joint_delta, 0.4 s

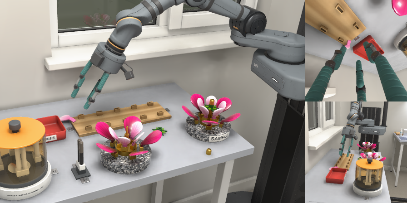R joints 33 -44 58 65 -25 36 1, 798 -16 117, 47 -6 -88, -16 98 -15, 56. Torso joints 822. Base. Camera 950 1155 746, -28 -84 -47, -96 28 7

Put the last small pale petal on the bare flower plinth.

R470637628328671518200500
